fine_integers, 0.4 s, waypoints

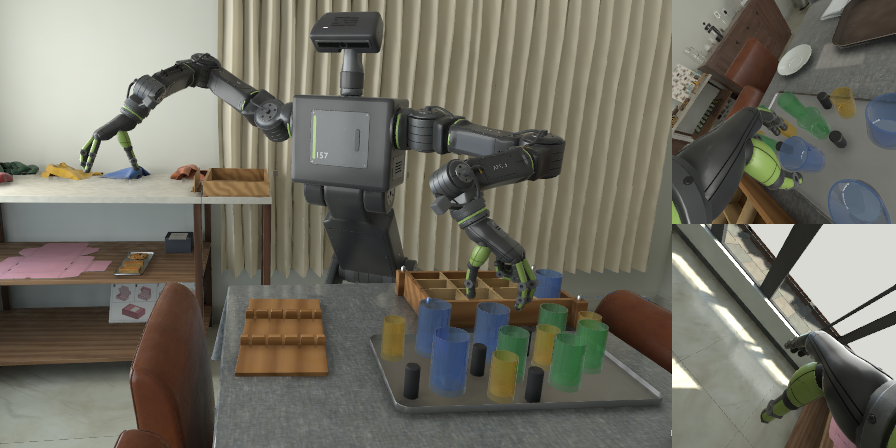R 355 -524 1007, 0 0 -100, 78 -63 0, 96, tips 15 -12 123, 21 106 124, 4 106 125, -13 107 122, -28 104 102. L 476 459 874, 0 0 -100, -17 -99 0, 71, tips 15 -4 124, 24 -89 125, 6 -90 125, -10 -40 66, -21 -39 60. Base. Camera 1437 520 1219, -91 -35 -24, -37 93 4
35541,-52443,100731,28311,13590,15,9600,1499,-1205,12306,2110,10565,12424,397,10633,12532,-1252,10669,12163,-2812,10436,10222,47584,45881,87366,31301,-2663,-47,7088,1497,-357,12443,2399,-8934,12514,590,-8957,12505,-969,-4004,6596,-2137,-3873,5978,0,0,0

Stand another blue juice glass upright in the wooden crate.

35553,-52450,100720,28306,13588,32,9600,1492,-1200,12307,2113,10562,12425,393,10631,12533,-1256,10666,12164,-2815,10434,10224,47414,45956,84533,31300,-2658,-51,7098,1500,-326,12441,2396,-8953,12513,587,-8975,12507,-972,-4011,6604,-2117,-3865,5976,2,-2,0
